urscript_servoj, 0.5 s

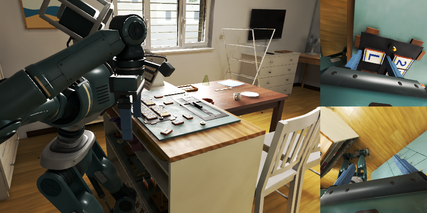R joints 158 78 -122 118 -61 114 -138, 301 -361 297, 0 0 -100, 0 -100 0, 110. L joints 74 134 -98 123 -90 68 -71, 125 537 31, 0 -2 -100, 86 51 -1, 66. Torso joints 406. Base. Camera 403 -843 522, -7 93 -36, 100 7 0
servoj([2.7635, 1.3631, -2.1370, 2.0571, -1.0720, 1.9969, -2.4042]) # right
rq_move(0) # right
servoj([1.2967, 2.3326, -1.7126, 2.1445, -1.5773, 1.1847, -1.2376]) # left
rq_move(102) # left
set_torso([0.406])
set_base([0.000, 0.000, 0.0000])

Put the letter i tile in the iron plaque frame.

servoj([2.7622, 1.3612, -2.1377, 2.0558, -1.0722, 1.9953, -2.4046]) # right
servoj([1.2997, 2.3256, -1.5948, 2.1916, -1.5292, 1.2836, -1.1621]) # left
